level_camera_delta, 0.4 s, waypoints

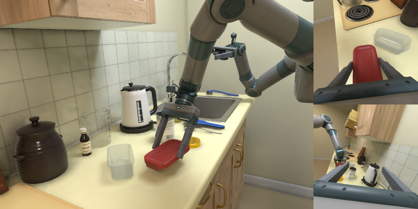R 262 78 1230, -83 7 -55, -56 -11 82, 128. L 16 358 712, -39 81 -44, -76 -1 65, 97. Camera 1339, -2 26 97, 100 6 0

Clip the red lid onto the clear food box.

R499500500 L458459501498557504484
